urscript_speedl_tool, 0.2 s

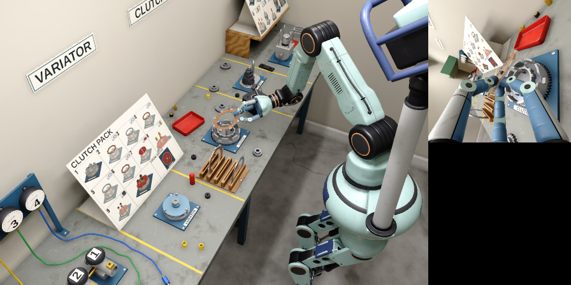R 102 997 1164, -93 21 -31, 20 98 7, 0, tips 0 -11 147, 5 4 145, -6 4 146. Base. Camera 1111, 0 71 71, 100 0 0

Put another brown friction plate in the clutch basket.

speedl(in_tool([-0.001, 0.102, 0.030, 0.10, 0.03, -0.12]), a=5)
rq_move(255)
set_thumb([0.000, 0.000, 0.000])
set_index([0.000, 0.000, 0.000])
set_middle([0.000, 0.000, 0.000])
set_base([0.000, 0.000, 0.00])
